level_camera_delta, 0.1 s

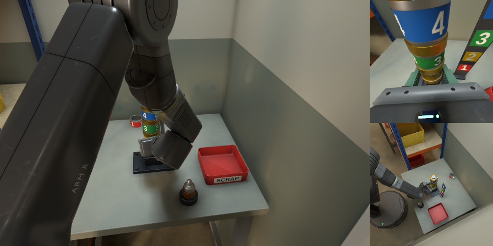R -94 506 639, -33 50 80, 93 0 38, 54. Base. Camera 605, 1 56 83, 100 -3 0

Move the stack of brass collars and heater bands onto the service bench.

R500482501500500500490 B500500500
